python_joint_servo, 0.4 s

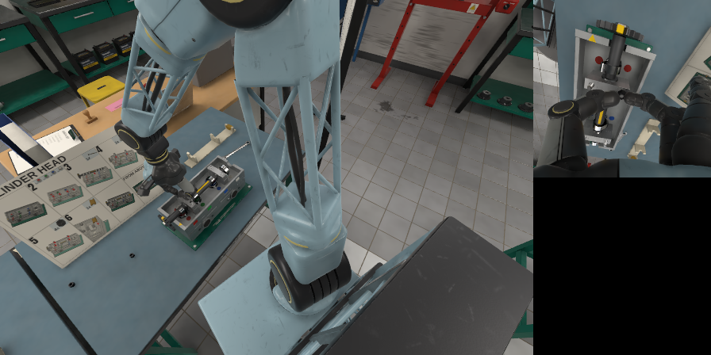R joints 11 13 31 130 -10 40 -3, 503 136 151, 0 0 -100, 86 51 0, 5, tips 0 -16 158, 30 113 166, 0 13 161, -30 114 166. Torso joints 476. Base. Camera -1 158 779, 48 -37 -79, -61 -79 0
arm.servo_j([0.191, 0.225, 0.537, 2.260, -0.176, 0.699, -0.061])
arm.gripper.move(0.005)
arm.move_thumb(0.000, -0.016, 0.158)
arm.move_index(0.030, 0.113, 0.166)
arm.move_middle(0.000, 0.013, 0.161)
arm.move_ring(-0.030, 0.114, 0.166)
torso.move(0.476)
base.move(0.000, 0.000, 0.000)

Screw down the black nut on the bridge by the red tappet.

arm.servo_j([0.067, 0.209, 0.398, 2.263, -0.126, 0.690, 0.611])
arm.gripper.move(0.000)
arm.move_thumb(0.000, -0.011, 0.155)
arm.move_index(0.030, 0.100, 0.174)
arm.move_middle(0.000, 0.002, 0.155)
arm.move_ring(-0.030, 0.107, 0.171)
